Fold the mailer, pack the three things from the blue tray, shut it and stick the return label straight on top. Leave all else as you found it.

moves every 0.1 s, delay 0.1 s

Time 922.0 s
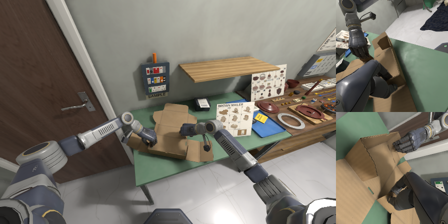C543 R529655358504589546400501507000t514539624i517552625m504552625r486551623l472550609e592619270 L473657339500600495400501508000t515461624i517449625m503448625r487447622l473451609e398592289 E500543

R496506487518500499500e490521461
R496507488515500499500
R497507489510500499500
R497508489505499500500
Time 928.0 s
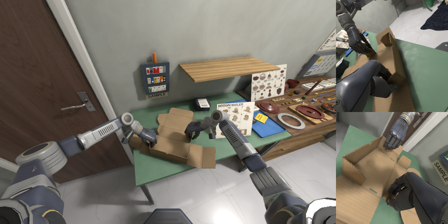C543 R537654352500600500404500529008t515536625i521559625m504559625r487559622l472560609e590616277 L473658339500600496400501507000t516459624i519447625m504449624r488450622l473450609e398593289 E500543

Rt500506500i500495500m500495500r500495500l500494500 Li501519492m501506497l500501500
Ri500495500m500495500r500495500
Rt500502499i500496500m500499500r500499500l500497500
Rt501513495i500495498m501498499r500498499l500498500
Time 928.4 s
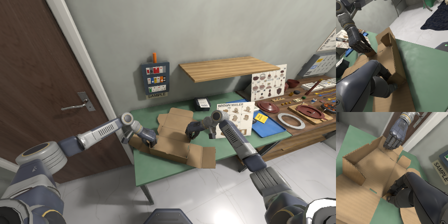C543 R537654352500600500404500529001t515539626i521555626m504555626r487554622l472554610e590616277 L473658339500600496400501507000t516459624i518447625m504448624r488450622l473451609e398593289 E500543

Rt503524489i499491495m501496497r501496498
Rt504531485i499487493m501493496l501498499
hold
R499499498502500500500l501497499 L502502500500503501500
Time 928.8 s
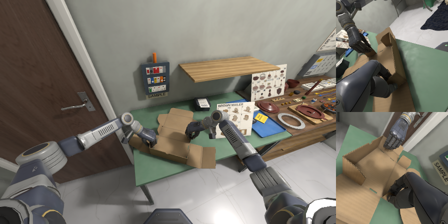C543 R537654352500600500404500529000t515541624i520554625m504554625r488554622l472553610e590616277 L473658339500600496400501507000t516460624i518447625m505448624r488450622l473451609e398593289 E500543

R498499496505501499500 L506502502500508501500
R498500495508501498500 L510502503501513500500
R498500494509500497500t503528487l502497499 L511501503501514500500t497474487i501518491m500505497l500499500
R498500492511500497500 L510501503500512500500
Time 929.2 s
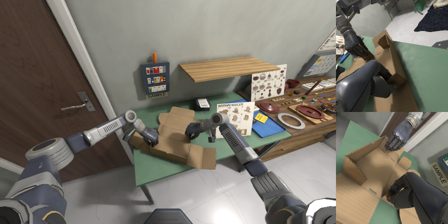C543 R537654350503600509404500529000t515542624i521554625m505554625r488554622l472553610e590618273 L475658341499600497402500521000t516460624i518448625m505448624r488449622l473451609e402592293 E500543

R497501490515501496500
R496502488517501495500 Li499518491
R495503488518500495500
R495505488518500495500e484519462
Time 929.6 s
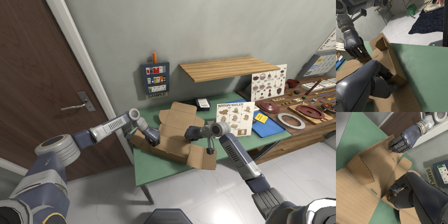C543 R536654347510595531404500529000t515542624i521554625m505554625r488553622l472553610e588625262 L477658341499600496404500529000t516461624i521449625m504448624r488448622l473450609e406592296 E500543

R496506488518500495500
R496507489517500495500
R496507490514500496500
R496507492512500497500e472510466
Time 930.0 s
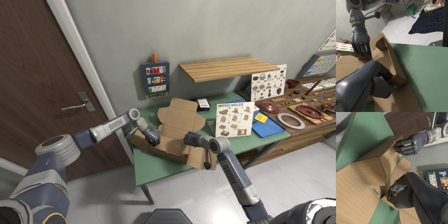C543 R535656344516582554404500529000t515542624i520554625m505554625r488553622l472553610e579633245 L477658341499600497404500529000t516461624i521449625m504448624r488448622l473450609e406592296 E500543

R496506493512500497500e493502474
R497507492510500497500r500496498l503496498e515494481
R497509491507500498500e523491487
R496510490e520492493
